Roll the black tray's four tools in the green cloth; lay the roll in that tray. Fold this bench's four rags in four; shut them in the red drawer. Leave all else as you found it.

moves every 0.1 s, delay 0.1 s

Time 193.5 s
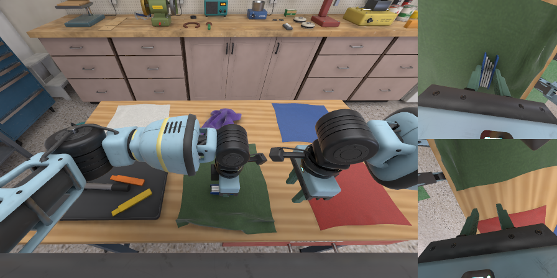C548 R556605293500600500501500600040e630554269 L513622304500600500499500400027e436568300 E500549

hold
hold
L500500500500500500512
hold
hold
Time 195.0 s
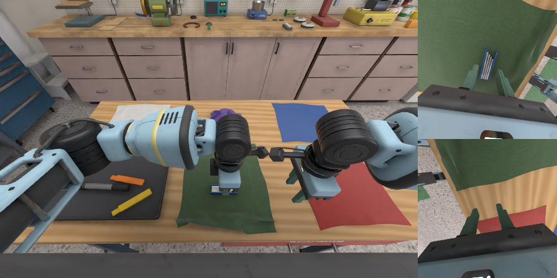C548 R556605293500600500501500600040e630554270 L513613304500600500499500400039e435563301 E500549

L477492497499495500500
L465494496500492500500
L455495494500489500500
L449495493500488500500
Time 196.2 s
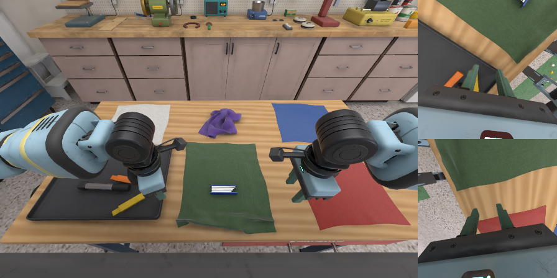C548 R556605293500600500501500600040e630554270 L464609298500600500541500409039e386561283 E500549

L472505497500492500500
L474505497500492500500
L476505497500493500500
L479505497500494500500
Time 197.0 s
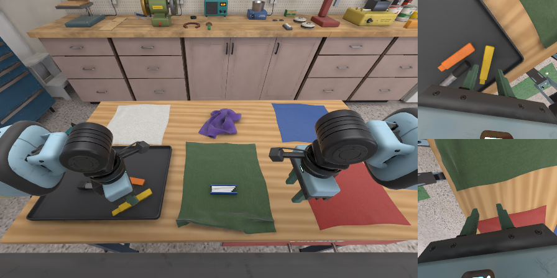C548 R556605293500600500501500600040e630554270 L445613296500600500557500418039e372560269 E500549

hold
hold
hold
L500503500
L500506500500500500497
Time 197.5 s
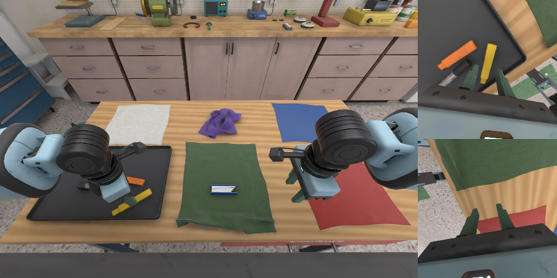C548 R556605293500600500501500600040e630554270 L444613296500600500558500418039e372560269 E500549

L501509500
L501511501500500500496
L501512500
L501511500
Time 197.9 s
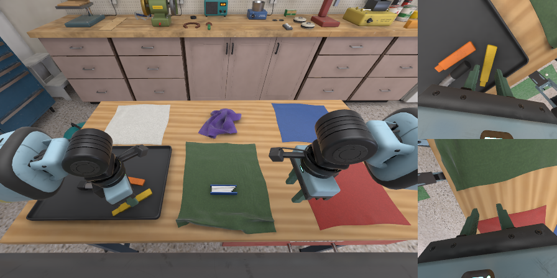C548 R556605293500600500501500600040e630554270 L445618296500600500558500418035e373562269 E500549

L501509501
L500507501
L500504500
hold
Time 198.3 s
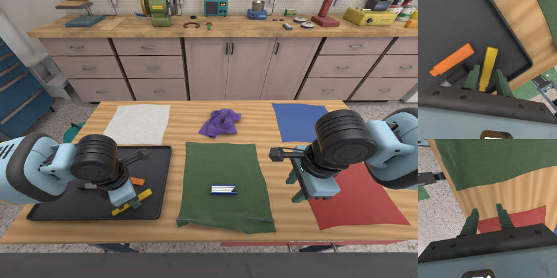C548 R556605293500600500501500600040e630554270 L445621296500600500558500418035e373564268 E500549

hold
hold
L500501500
L500503500
L500504500
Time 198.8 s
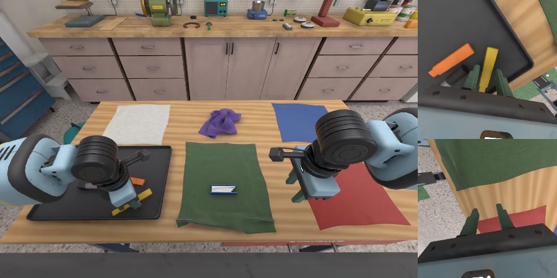C548 R556605293500600500501500600040e630554270 L445622296500600500558500418035e373564268 E500549

L500503500
L500503500
L500503500
L500504500
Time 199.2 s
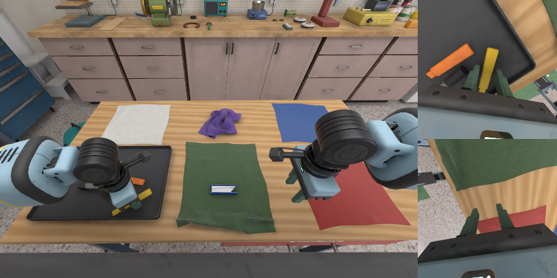C548 R556605293500600500501500600040e630554270 L445623296500600500558500418034e373565268 E500549

L500504500
L500500500
hold
hold
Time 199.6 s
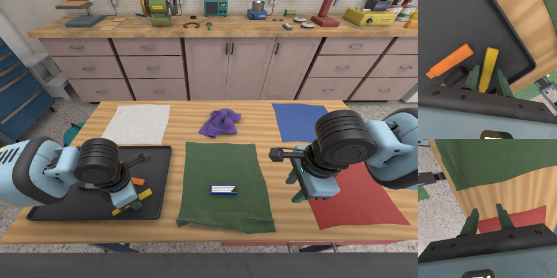C548 R556605293500600500501500600040e630554270 L445623296500600500558500418034e373565268 E500549

hold
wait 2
L500500500500499500465
hold
hold
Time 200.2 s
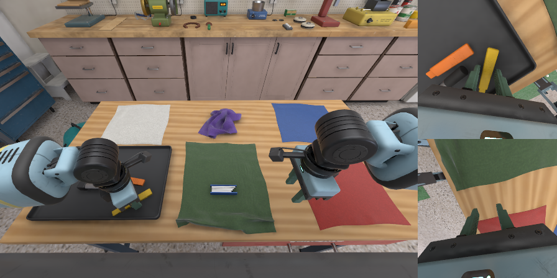C548 R556605293500600500501500600040e630554270 L445623296500600500559500419022e373565268 E500549

hold
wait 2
L501494500
L501488500
L501483501
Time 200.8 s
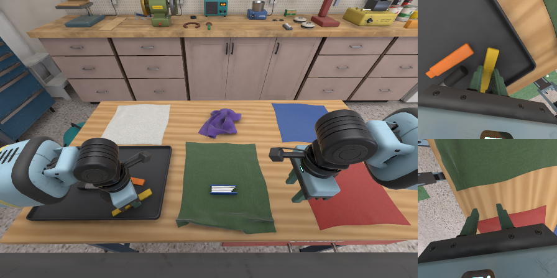C548 R556605293500600500501500600040e630554270 L445622296500600500558500419021e373564269 E500549

L501481501
L502481500
L502481500
L505485501500501500500
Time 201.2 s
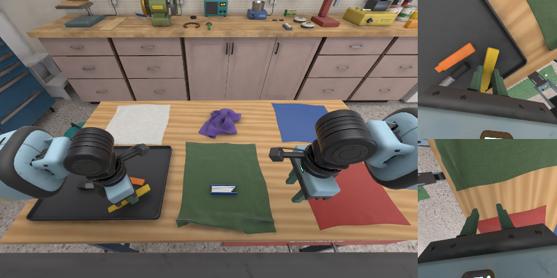C548 R556605293500600500501500600040e630554270 L446613296500600500558500419021e373561270 E500549

L510490502500503500500
L521493503500506500500
L532493504500509500500
L543494506500513500500
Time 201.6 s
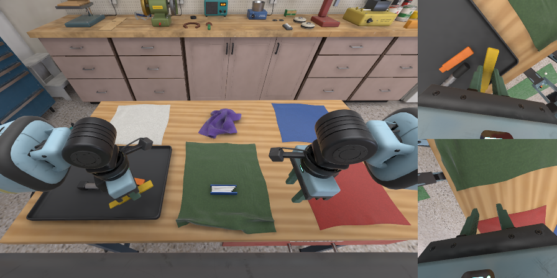C548 R556605293500600500501500600040e630554270 L455609297500600500551500414021e380561278 E500549

L549495507500515500500e544501537
L552497506500515500500e547500535
L551498506500514500500
L549499506500514500500
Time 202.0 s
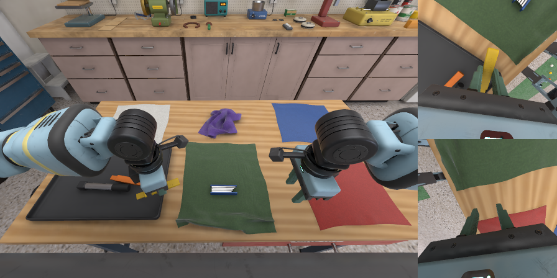C548 R556605293500600500501500600040e630554270 L473607299500600500534500406021e400562292 E500549

L548500506501513499500
L549501506501513499500
L550502506500513500500
L548503505500513500500
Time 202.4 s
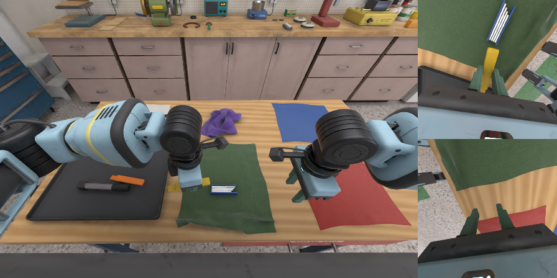C548 R556605293500600500501500600040e630554270 L495607302500600500514500401021e421562300 E500549

L543504505501511499500
L533505504501508499500
L523505503500505499500
L514508501
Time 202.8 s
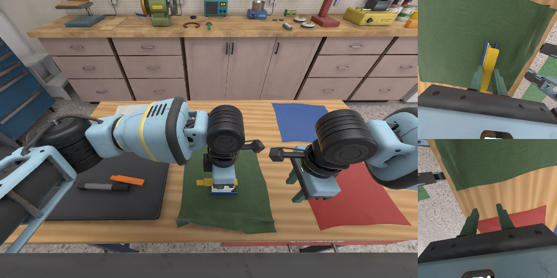C548 R556605293500600500501500600040e630554270 L511609304500600500500500400021e435563301 E500549

L509511500e508502499
L505514500
L504515500
L503515500
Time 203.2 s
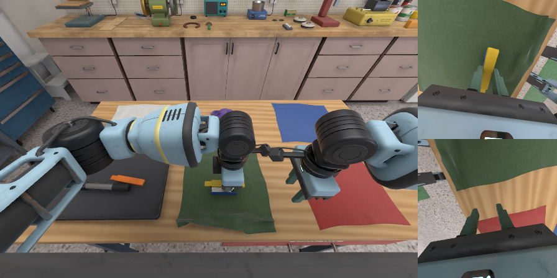C548 R556605293500600500501500600040e630554270 L515615304500600500499500400021e438565301 E500549

L502510500
L501506500
hold
hold
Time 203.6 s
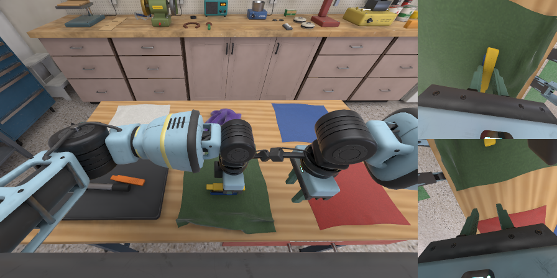C548 R556605293500600500501500600040e630554270 L516619304501600500499500400021e439567300 E500549

hold
L500500500
L500502500
L500503500
L500504500
L500503500
